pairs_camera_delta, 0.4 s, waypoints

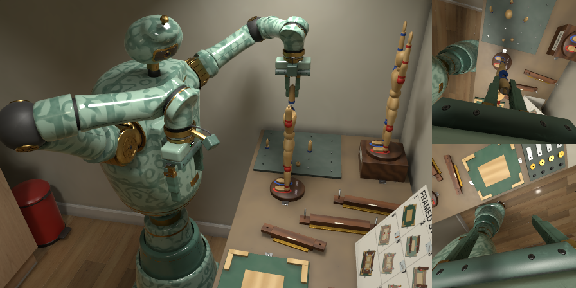R -66 85 887, 8 84 54, -39 52 -76, 110. L 260 -174 1284, 8 84 54, 97 7 -25, 19. Base. Camera 953, -7 -84 -54

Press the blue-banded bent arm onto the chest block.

R: position x=+0 y=+0 z=+0 | L: position x=+1 y=+9 z=+6 rotation rx=+0.2 ry=+0.5 rz=+0.2 grip=-19 | base forward=+0 left=+0 turn_left=+0.0
